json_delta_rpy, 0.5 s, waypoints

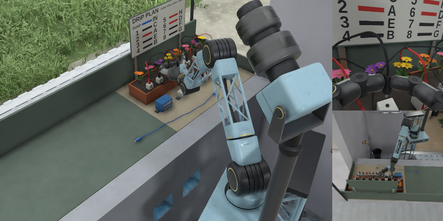R 748 -643 1081, 79 -61 -10, -61 -79 0, 7, tips 0 -16 157, 30 95 176, 0 14 158, -30 95 176. Camera -88 957 2276, 36 -67 -65, -88 -47 0

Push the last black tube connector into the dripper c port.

{"arm": {"position": {"x": -4.1, "y": -0.1, "z": -15.1}, "rotation": {"roll": -0.4, "pitch": -0.2, "yaw": -0.5}, "grip": 0.00, "thumb": {"thumb_x": 0.0, "thumb_y": 16.0, "thumb_z": -9.0}, "index": {"index_x": 0.0, "index_y": -0.3, "index_z": 0.1}, "middle": {"middle_x": 0.0, "middle_y": -26.0, "middle_z": -16.0}, "ring": {"ring_x": 0.0, "ring_y": 0.6, "ring_z": -0.5}}}
